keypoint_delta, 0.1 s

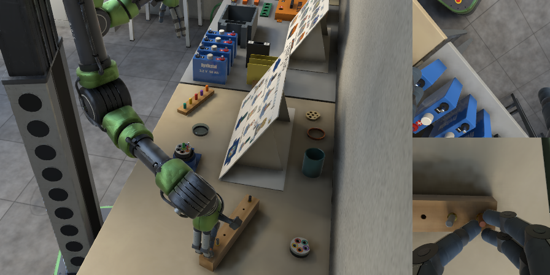R 2 894 670, 1 100 -10, -42 -8 -91, 0, tips 0 -9 146, 12 11 147, -12 7 147. L -138 760 1594, 0 100 0, -56 0 83, 126, tips 0 75 145, 12 -74 147, -12 -74 147. Base. Camera 1802, 0 64 77, 100 0 0

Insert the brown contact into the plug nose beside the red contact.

R500500500498500496502501504t500504497i500496498m500498498 B500500500
